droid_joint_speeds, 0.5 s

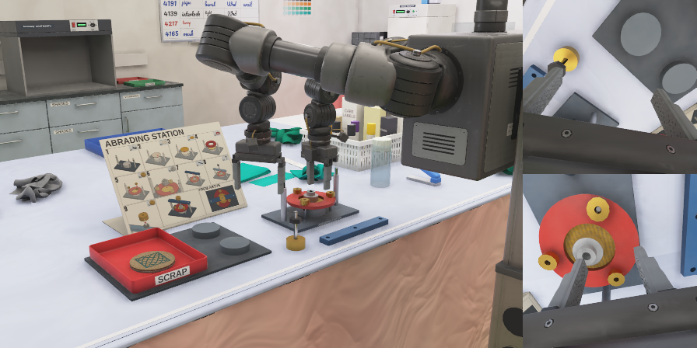R joints 92 1 -112 75 -69 8 79, 556 -41 115, 1 0 -100, -100 7 -1, 58. L joints 105 29 -119 104 -66 7 99, 519 233 172, 0 0 -100, 90 44 0, 110. Torso joints 789. Base. Camera -500 1137 596, 72 -64 -28, -67 -74 -2

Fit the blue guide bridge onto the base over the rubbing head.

[-0.04, 0.02, -0.02, 0.95, 0.03, -0.39, 0.86, 0.47, -0.01, 0.00, 0.00, 0.00, 0.00, -0.01, 0.00, 0.00, 0.003, 0.000, 0.000, 0.000]
